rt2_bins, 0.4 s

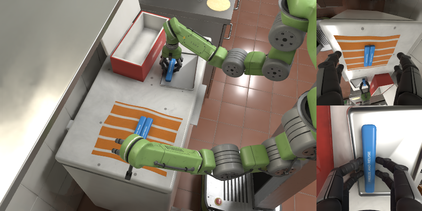R 491 -350 24, 1 0 -100, -100 7 -1, 27, tips 18 -21 147, 18 22 147, -18 22 147, -18 -21 147. L 575 194 168, 15 -37 -92, 97 -13 21, 126, tips 18 74 147, 18 -74 147, -18 -74 147, -18 74 147. Base. Camera 434 590 1108, 7 -54 -84, -99 -12 -1

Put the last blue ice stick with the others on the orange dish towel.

0 128 128 128 128 128 128 237 128 149 117 128 104 113 128 105 113 128 152 113 128 128 128 128 128 128 0 128 128 128 128 128 128 128 128 128 128 128 128 128 128 128
